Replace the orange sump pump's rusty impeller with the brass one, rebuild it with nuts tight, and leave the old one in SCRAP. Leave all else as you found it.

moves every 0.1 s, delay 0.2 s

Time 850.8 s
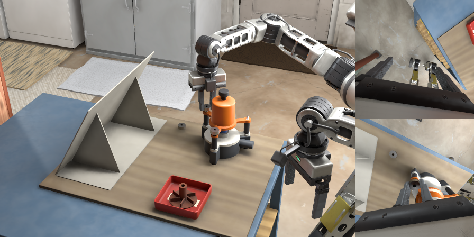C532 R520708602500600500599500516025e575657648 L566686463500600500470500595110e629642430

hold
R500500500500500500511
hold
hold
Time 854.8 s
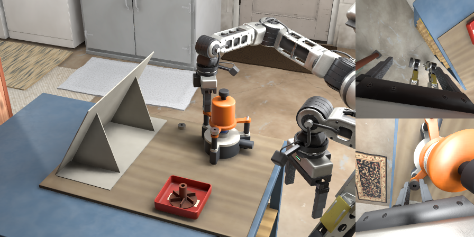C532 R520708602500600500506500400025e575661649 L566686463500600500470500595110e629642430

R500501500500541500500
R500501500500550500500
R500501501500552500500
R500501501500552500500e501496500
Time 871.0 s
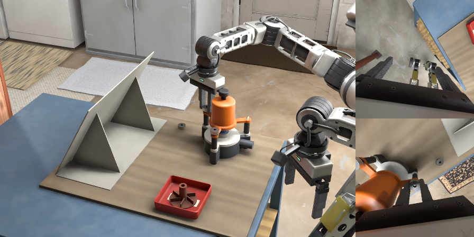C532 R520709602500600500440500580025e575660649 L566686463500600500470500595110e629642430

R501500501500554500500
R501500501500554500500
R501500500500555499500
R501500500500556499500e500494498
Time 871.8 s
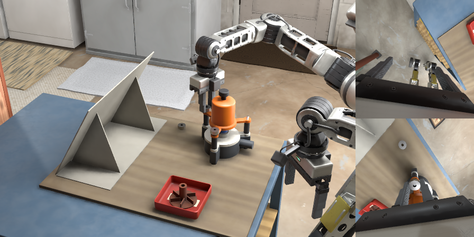C532 R520709602500600500582500558027e575658649 L566686463500600500470500595110e629642430

hold
hold
R500500500500502500510
hold
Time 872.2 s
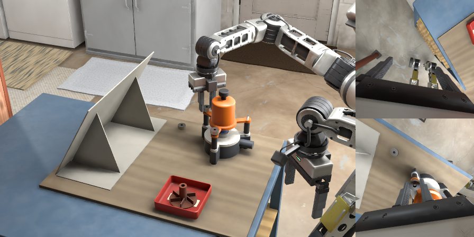C532 R520709602500600500594500534026e575658649 L566686463500600500470500595110e629642430

hold
hold
R500499500500500500500
R499492501500496500500
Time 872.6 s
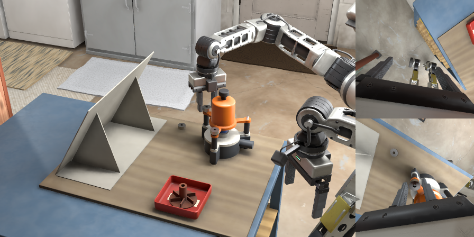C532 R520709602500600500595500533036e575658649 L566686463500600500470500595110e629642430

R497484503500489500500
R492483506500475500500
R487486509500462500500
R485494511500455500500
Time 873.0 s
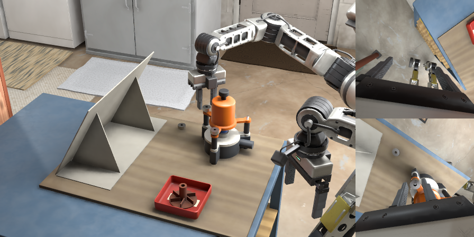C532 R520706603500600500592500540036e575657648 L566686463500600500470500595110e629642430

R485501511500454500500e497498496
R485511511500454500500
R484519511500453500500
R485527512500453500500
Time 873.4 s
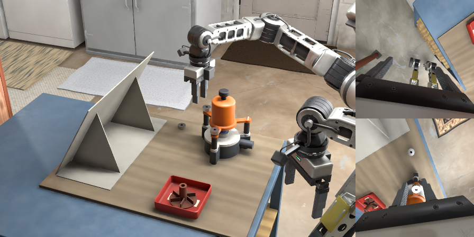C532 R514703608500600500551500586036e574656647 L566686463500600500470500595110e629642430

R485529511500453501500
R485530511500454501500
R485530511500454500500
R485530512500454500500
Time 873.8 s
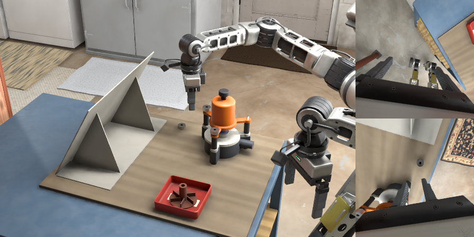C532 R507713612500600500483500599036e571660645 L566686463500600500470500595110e629642430

R486528510500458500500e493508493
R491523507500471501500
R496516504500485501500
R499509502500494500500
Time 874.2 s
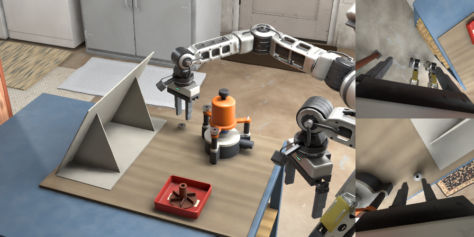C532 R501726617501600500426501567036e568665643 L566686463500600500470500595110e629642430

R499504500500498500500
hold
hold
hold
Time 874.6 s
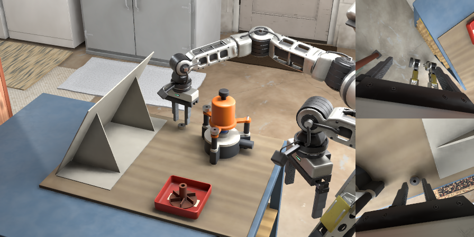C532 R499731618500600500417500556036e567667642 L566686463500600500470500595110e629642430

R500508500
R500515499
R500514499
R500509500
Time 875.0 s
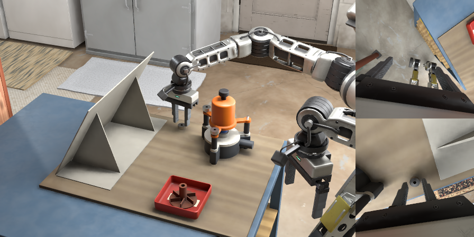C532 R499733618500600500417500556036e567667642 L566686463500600500470500595110e629642430

hold
hold
hold
R500500500500500500464
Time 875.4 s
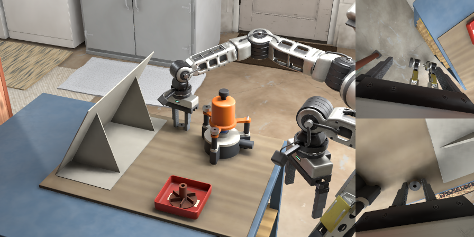C532 R499737618500600500417500556036e566669642 L566686463500600500470500595110e629642430

hold
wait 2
R500498500
R501489500500499500500
R504478500500494500500
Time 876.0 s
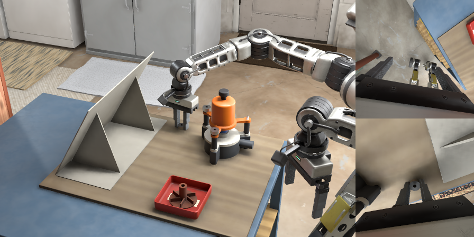C532 R499737618500600500417500556025e566669642 L566686463500600500470500595110e629642430

R517470501500478500500
R530467502500462500500
R537466501500454500500
R539466499500451499500
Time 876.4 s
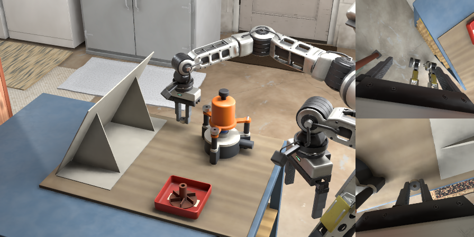C532 R503729618500600500409500542025e570666645 L566686463500600500470500595110e629642430

R539467496500450499500e521497517
R538469492500450499500e519498514
R537474488500449499500e515502511
R536480485500449499500e511503508
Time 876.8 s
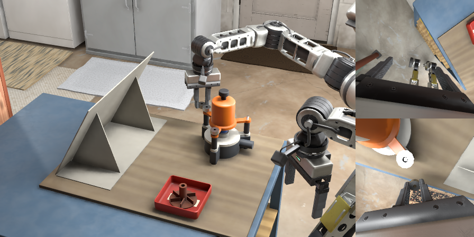C532 R519714618499600500404499472025e581665655 L566686463500600500470500595110e629642430

R535483481500450499500e508499505
R533483478500450499500
R530486475500449499500
R527489472500449499500
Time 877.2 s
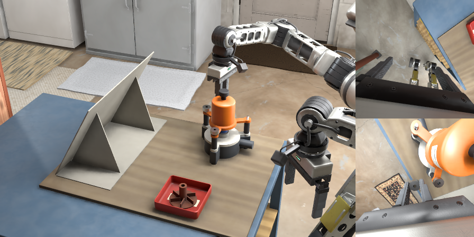C532 R535704611499600500450500414025e586666659 L566686463500600500470500595110e629642430

R525492469500450499500
R522495468500452499500
R518506472500457500500e491490491
R513517477499465500500
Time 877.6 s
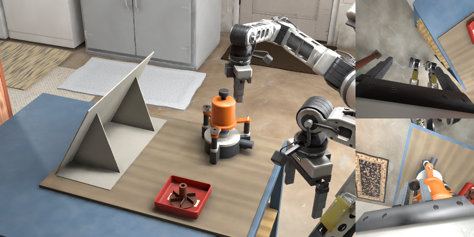C532 R547699599500600500524500403025e584664657 L566686463500600500470500595110e629642430

R507516486499480500500
R502510495
R500504500500499500500
hold
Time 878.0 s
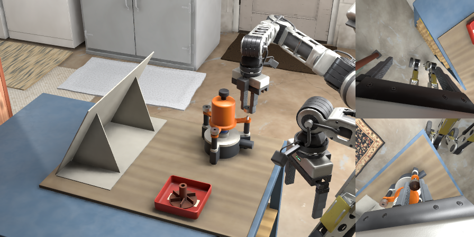C532 R552704589500600500568500427025e581661654 L566686463500600500470500595110e629642430

hold
R500500500
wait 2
R500502500
R499505500
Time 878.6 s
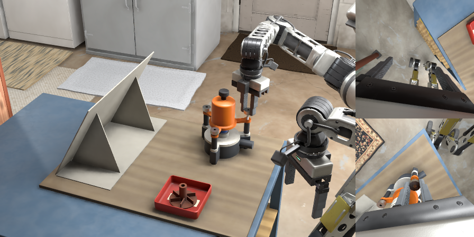C532 R552705589500600500569500427025e581662654 L566686463500600500470500595110e629642430

R499506500
R500506500
R500506500
R500506500
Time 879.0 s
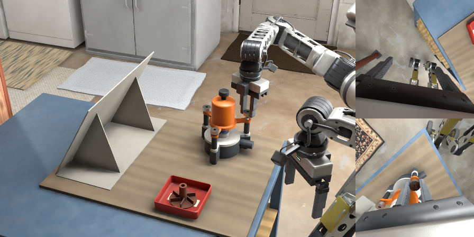C532 R552707589500600500569500427025e581662654 L566686463500600500470500595110e629642430

R500504500
hold
hold
R500502500500523500500
R500502500500546500500
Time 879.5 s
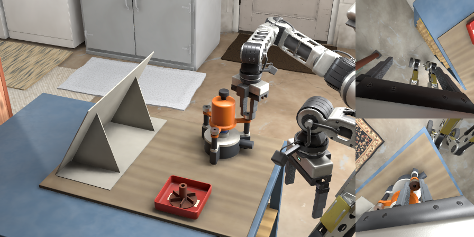C532 R552708589500600500569500427025e581663655 L566686463500600500470500595110e629642430

R500502500500555500500
R500502500500555500500e501497500
R500502500500555500500
R499502500500556500500
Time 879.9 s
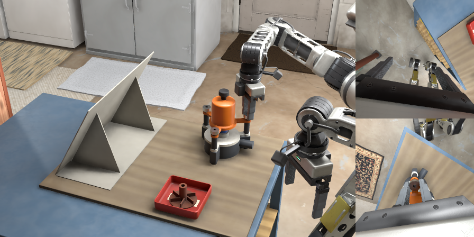C532 R552708589500600500522500402025e581663655 L566686463500600500470500595110e629642430

R499502500500556500500
R500502501500555500500e502497501
R500502501500555500500
R500502501500556500500
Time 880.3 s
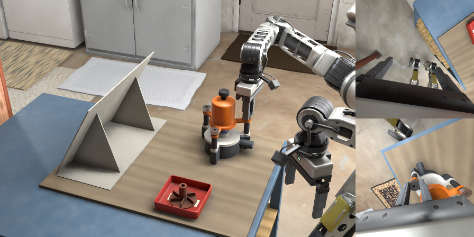C532 R552708589500600500443500418025e581662654 L566686463500600500470500595110e629642430

R500502501500556500500
R500502501500555500500
R500502501500555500500e502497501
R500502501500556500500
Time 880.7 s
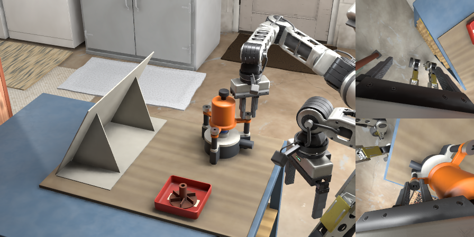C532 R552709589500600500401500486025e581662654 L566686463500600500470500595110e629642430

R500502501500556500500
R500502501500555500500
R501502501500555500500e501497499
R501502501500556500500
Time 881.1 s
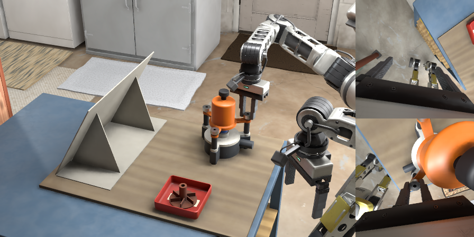C532 R552709589500600500423500564025e581661654 L566686463500600500470500595110e629642430

R501502501500556500500
R501502501500555500500
R501502501500555500500e501497499
R501502500500555500500
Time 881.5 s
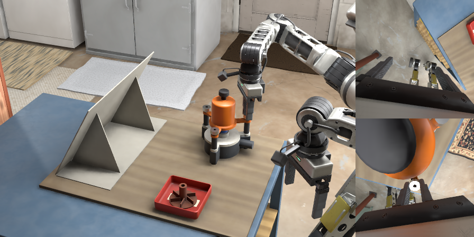C532 R552709589500600500494500600025e582660654 L566686463500600500470500595110e629642430

R501501500500555500500
R501501500500552500500
R501501500500533500500
R501501500500512500500
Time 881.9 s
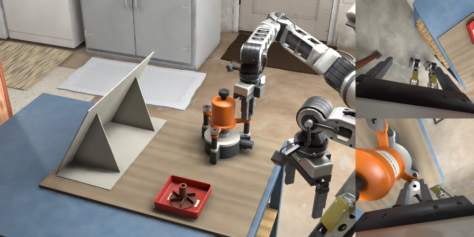C532 R552709589500600500569500572025e582659654 L566686463500600500470500595110e629642430

hold
hold
R501501500500500500511
hold
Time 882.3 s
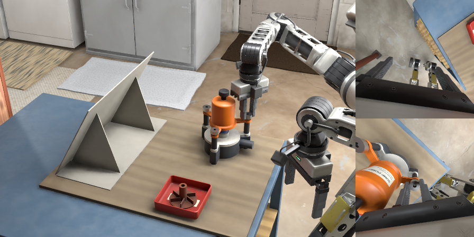C532 R552709589500600500587500549025e582659654 L566686463500600500470500595110e629642430

hold
hold
R499500500500489500500
R499500500500468500500e500499500
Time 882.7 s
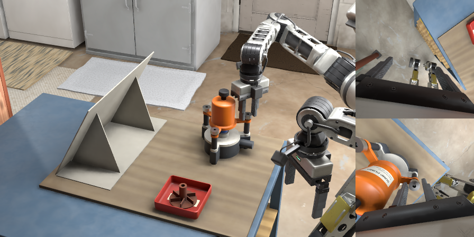C532 R552709589500600500587500549036e582659655 L566686463500600500470500595110e629642430

R500500500500453500500
R500500500500448500500
R500500500500448500500e500500500
R500500500500448500500
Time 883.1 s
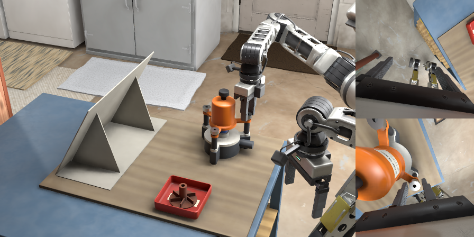C532 R552709589500600500552500586036e582659655 L566686463500600500470500595110e629642430

R500499500500448500500
R500500500500448500500
R500500500500448500500
R500500500500448500500e500500500
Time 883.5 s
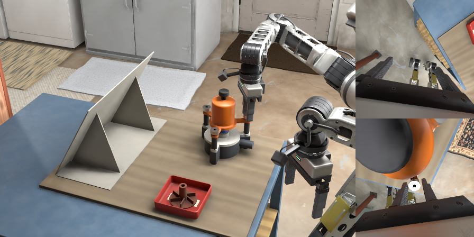C532 R552709589500600500476500597036e582660655 L566686463500600500470500595110e629642430

R500500500500448500500
R500500499500448500500
R500501500500448500500
R500500500500448500500e501500501
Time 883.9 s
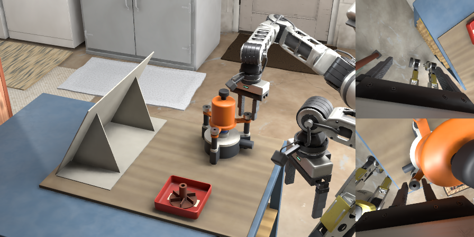C532 R552709589500600500414500551036e581661655 L566686463500600500470500595110e629642430

R500500500500448500500
R500500500500448500500
R500500500500449500500
R500500500500448500500e500500500
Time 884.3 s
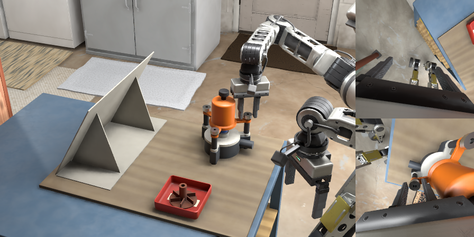C532 R552709589500600500403500475036e581661655 L566686463500600500470500595110e629642430

R500500500500448500500
R500500500500448500500
R500500501500448500500
R500500500500448500500e500500500
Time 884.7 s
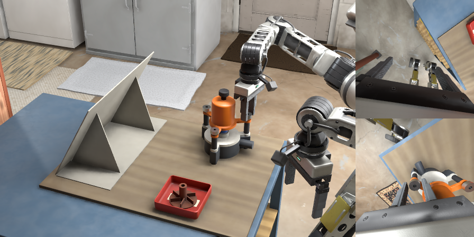C532 R552709589500600500448500414036e581662655 L566686463500600500470500595110e629642430

R500500500500448500500
R500500500500448500500
R500500500500460500500
R500500500500481500500
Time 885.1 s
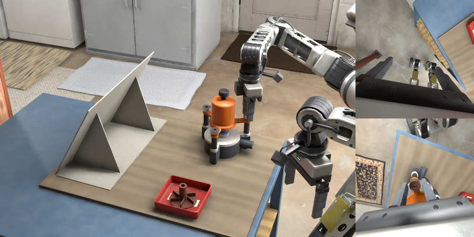C532 R552709589500600500524500403036e581663655 L566686463500600500470500595110e629642430

hold
hold
R500500500501500500464
hold
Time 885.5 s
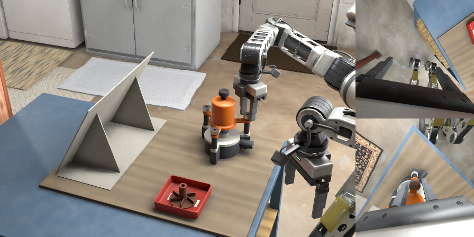C532 R552709589500600500549500413036e581664655 L566686463500600500470500595110e629642430

hold
hold
R500500500500504500500
R500500500500522500500e501497500
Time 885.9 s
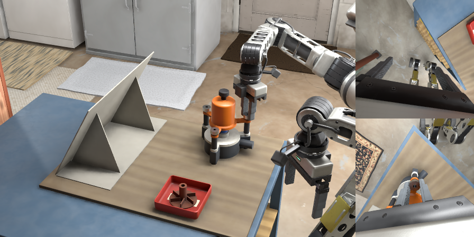C532 R552709589500600500549500413025e580663654 L566686463500600500470500595110e629642430

R500500500500541500500
R500500500500550500500
R500500500500552500500
R500500500500552500500e501497500
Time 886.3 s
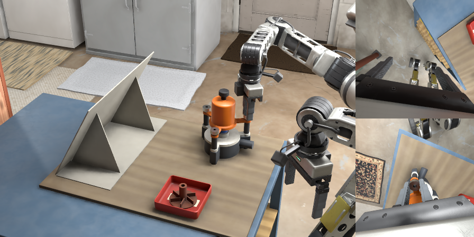C532 R552709589500600500510500400025e581663654 L566686463500600500470500595110e629642430

R500500500500552500500
R500500501500552500500
R500500501500552500500
R500500501500552500500e501497499
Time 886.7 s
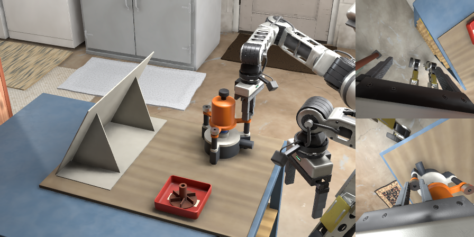C532 R552709589500600500437500423025e581662654 L566686463500600500470500595110e629642430

R500500501500552500500
R500500501500552500500
R500500501500552500500
R500500501500552500500e501496499
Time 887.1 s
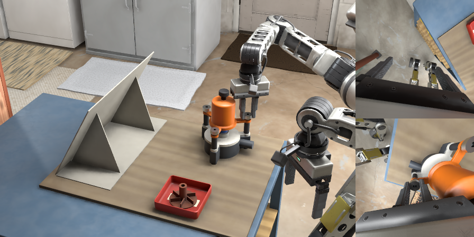C532 R552709589500600500401500490025e581662655 L566686463500600500470500595110e629642430

R500500501500553500500
R500500501500553500500
R500500501500552500500
R501500501500552500500
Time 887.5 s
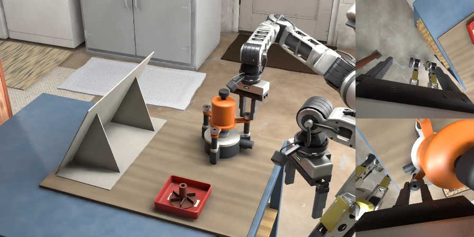C532 R552709589500600500423500564025e582661655 L566686463500600500470500595110e629642430

R501500501500552500500e501496499
R501500501500552500500
R501500501500552500500
R501500500500552500500
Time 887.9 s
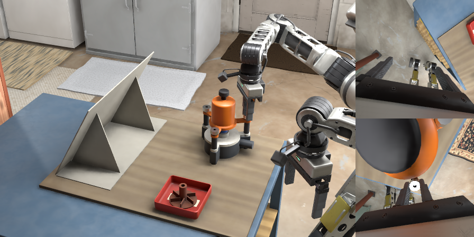C532 R552709589500600500491500600025e582660655 L566686463500600500470500595110e629642430

R501500500500552499500e501496500
R501500500500551499500
R501500500500552500500
R501500500500552500500
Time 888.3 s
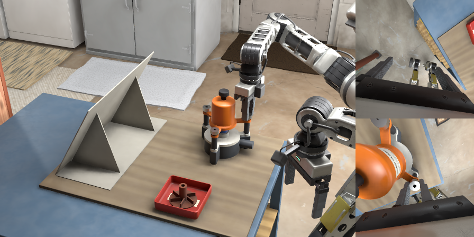C532 R552709589500600500564500577025e582659655 L566686463500600500470500595110e629642430

R501500500500548500500
R500500500500530500500e501497500
R500500500500511500500
hold
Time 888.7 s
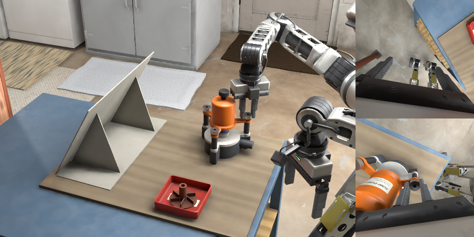C532 R552709589500600500599500516025e582659654 L566686463500600500470500595110e629642430

hold
R500500500500500500511
hold
hold
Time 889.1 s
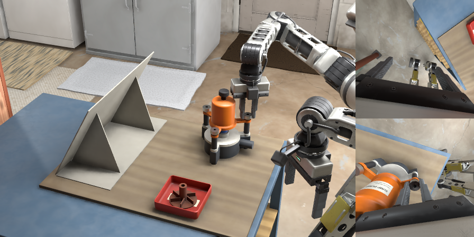C532 R552709589500600500599500512025e582658654 L566686463500600500470500595110e629642430

hold
R500500500500496500500
R500500500500478500500
R500500500500459500500
R500500500500450500500
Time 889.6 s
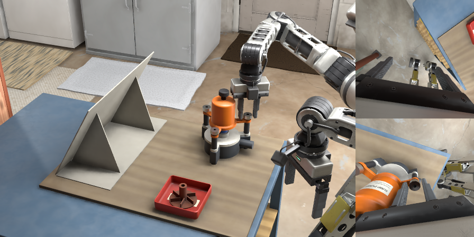C532 R552709589500600500599500514036e582658654 L566686463500600500470500595110e629642430

R500500500500448500500e500500500
R500500500500448500500
R500500500500448500500
R500501500500448500500
